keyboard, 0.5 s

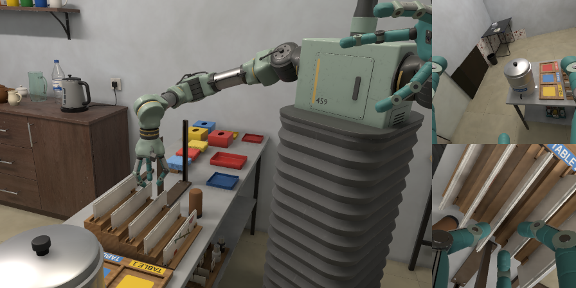R -195 497 995, 0 100 -3, -97 1 23, 39, tips 0 -27 146, 24 14 147, -24 14 146. L 240 38 535, -96 29 -4, -9 -15 98, 142, tips 0 82 147, 71 -41 147, -71 -41 147. Base. Camera 694, 1 34 94, 100 -4 0

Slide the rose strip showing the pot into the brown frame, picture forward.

R> a7 f2 s8 i1 e2
